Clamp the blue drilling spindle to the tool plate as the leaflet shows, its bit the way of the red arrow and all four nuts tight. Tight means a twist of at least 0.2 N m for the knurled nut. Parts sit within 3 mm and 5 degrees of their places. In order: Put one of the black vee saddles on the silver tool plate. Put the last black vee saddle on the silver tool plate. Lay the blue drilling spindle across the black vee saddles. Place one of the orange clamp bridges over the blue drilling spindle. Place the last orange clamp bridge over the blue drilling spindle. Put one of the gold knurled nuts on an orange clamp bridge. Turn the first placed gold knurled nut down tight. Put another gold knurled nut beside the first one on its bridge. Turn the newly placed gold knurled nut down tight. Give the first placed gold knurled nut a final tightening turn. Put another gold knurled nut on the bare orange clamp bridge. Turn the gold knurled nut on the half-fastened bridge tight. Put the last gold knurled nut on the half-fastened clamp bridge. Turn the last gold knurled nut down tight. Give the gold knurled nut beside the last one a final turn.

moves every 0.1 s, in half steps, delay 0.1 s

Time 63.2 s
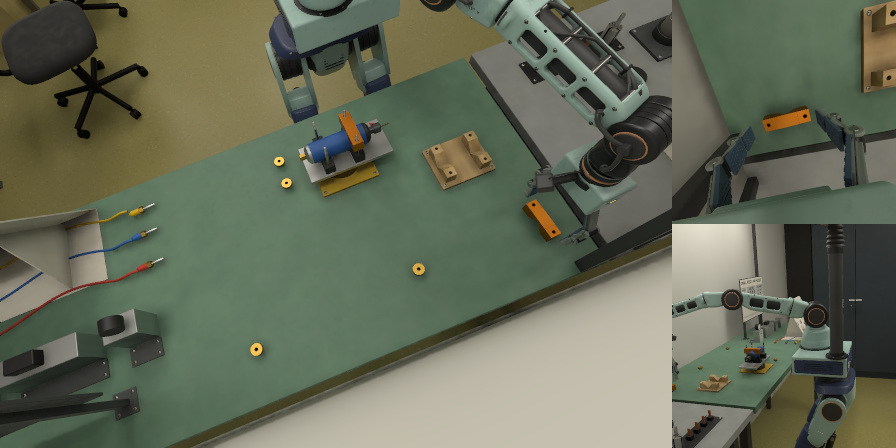C568 R588680325500600500458500591104e531596391

R502520507
R502530505
R501534503
R499532502
R500520500
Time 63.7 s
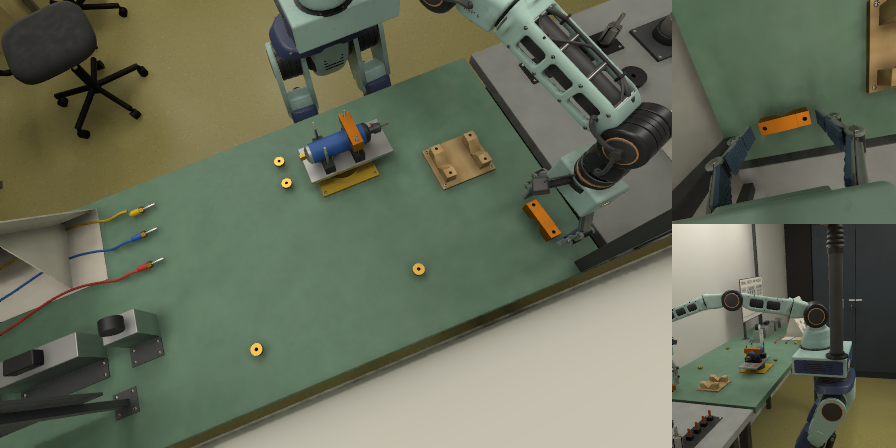C568 R588685326500600500458500591104e532597391

R500510500
hold
hold
hold
R500500500500500500460
R500500500500500500460
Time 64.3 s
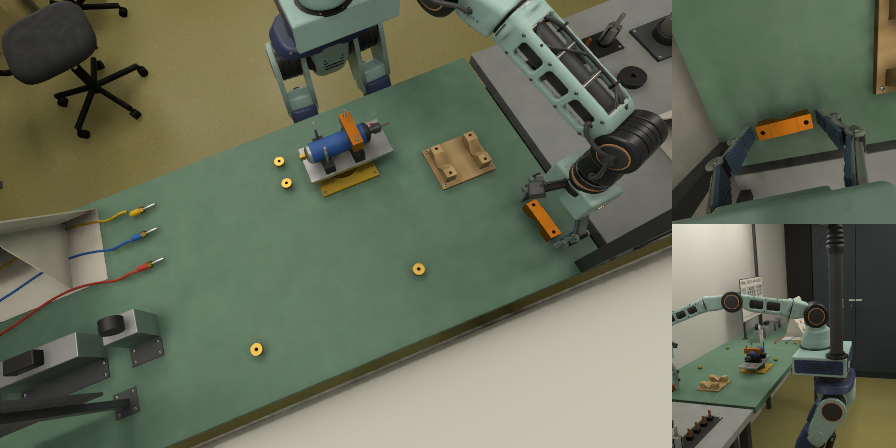C568 R588688326500600500458500591104e532598391

R500500500500500500460
R500500500500500500460
R500500500500500500490
R500500500500500500490
R500500500500500500490
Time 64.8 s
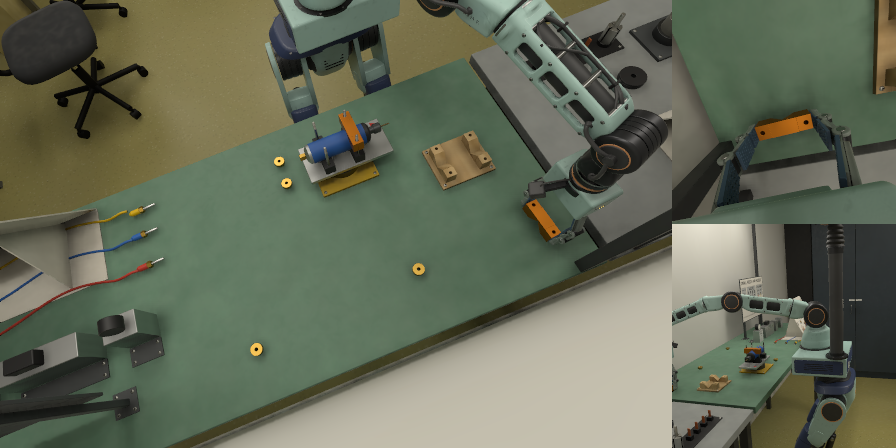C568 R588688326500600500458500591085e532598391

hold
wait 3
R500484500
R500464500
R495436502
R485414506501502498500
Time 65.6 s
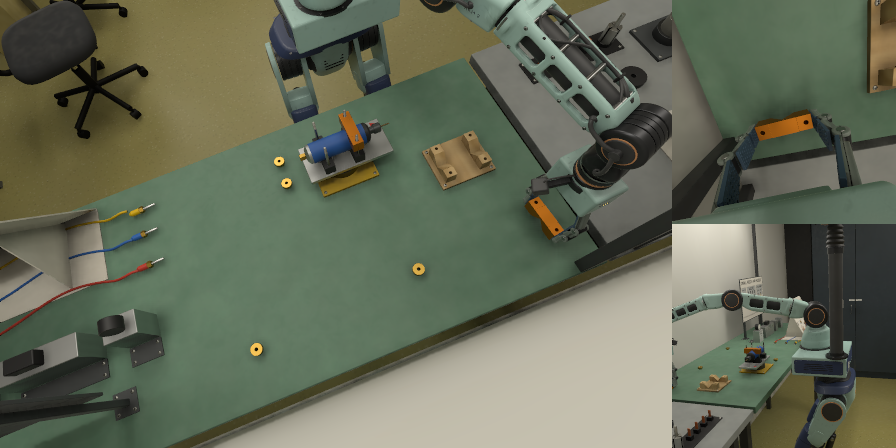C568 R588683327500600500458500591085e531596391

R464402511
R442404520500502500500
R418424529
R399446535502502501500e438390538
R389466538504504501500
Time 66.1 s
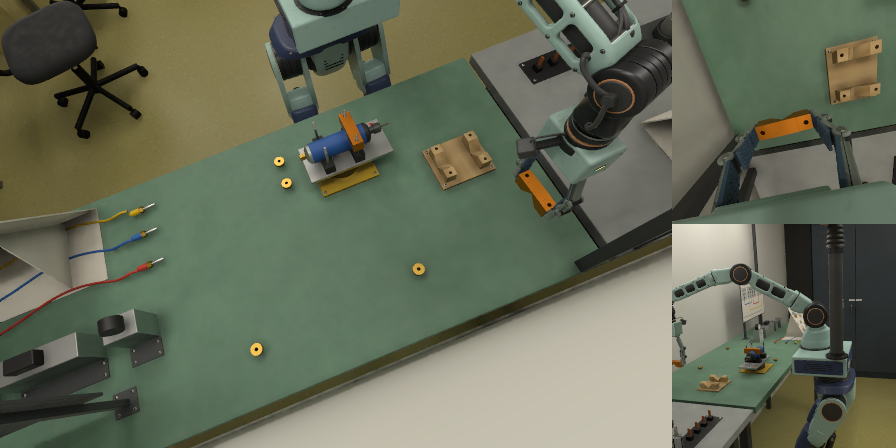C568 R574661332501600499459501591085e521570396

R387476539
R385482538501502503500
R385482538501502503500
R387484539
R385484538502502501500
